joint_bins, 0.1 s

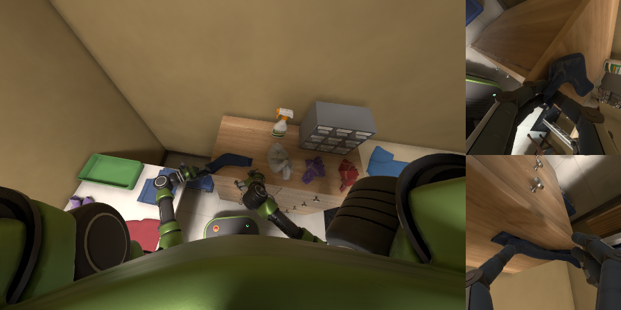R joints -43 -31 127 -47 -75 -68, 353 -88 238, 44 29 -85, -60 80 -3, 80, tips 0 -49 146, 12 48 147, -12 48 147. L joints 18 -16 96 86 -80 81, 423 120 192, 32 -62 -71, 34 -63 70, 0, tips 0 14 147, 12 -2 147, -12 -3 147. Torso joints 728. Base. Camera 94 -5 1015, 46 -4 -89, -8 -100 0

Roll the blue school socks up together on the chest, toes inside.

128 128 128 128 128 128 162 128 128 128 128 128 128 128 128 128 128 128 128 128 128 128 0 128 121 125 128 133 126 128 133 126 128 128 128 128
